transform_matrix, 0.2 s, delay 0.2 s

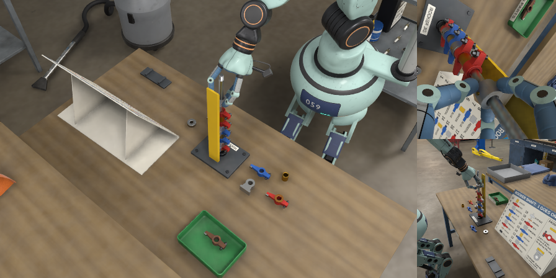R 380 -196 272, 54 -8 -84, 83 -13 55, 27, tips 0 -19 146, 18 12 147, -19 13 147. Base. Camera 1076 217 1171, -49 -33 -80, -53 85 -2
matrix: 0.153 0.827 0.542 0.380 0.988 -0.133 -0.077 -0.196 0.009 0.547 -0.837 0.272; gripper: 0.027; thumb: 0.000 -0.019 0.146; index: 0.018 0.012 0.147; middle: -0.019 0.013 0.147
base: 0.000 0.000 0.000

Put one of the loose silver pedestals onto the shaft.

matrix: 0.150 0.826 0.544 0.381 0.989 -0.131 -0.074 -0.197 0.010 0.549 -0.836 0.239; gripper: 0.011; thumb: 0.000 -0.015 0.144; index: 0.005 0.008 0.142; middle: -0.007 0.006 0.142
